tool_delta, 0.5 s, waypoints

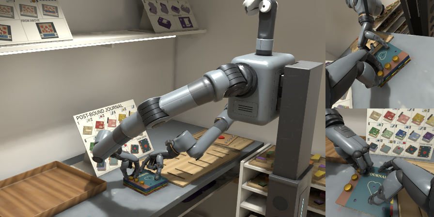R -36 759 1618, -37 85 -37, -66 4 75, 55, tips 19 -3 123, 28 92 125, 6 44 74, -13 41 65. L -118 757 1576, 5 100 3, -80 6 -60, 12, tips 12 -34 122, 25 -63 123, 6 -62 122, -13 -41 58. Base. Camera 806, 1 27 96, 100 -3 0

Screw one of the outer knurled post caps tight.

R495502507500499501498t498502500i500500500m500500500r500500500 L503501507499500500517t503511501i501489501m500490502r500501504 B500500500
